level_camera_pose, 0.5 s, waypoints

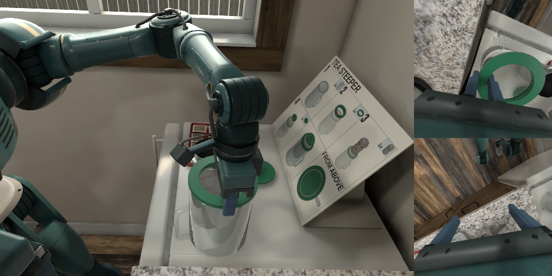R -179 342 101, 0 100 0, 29 0 96, 110. L 51 412 352, -1 100 -1, -11 1 99, 20. Base. Camera 592, 2 61 80, 100 -4 0
R455585275500600500529500596110 L513603338499600499489501599020 B500500500

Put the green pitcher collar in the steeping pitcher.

R455586275 L513605338499600499489501599042
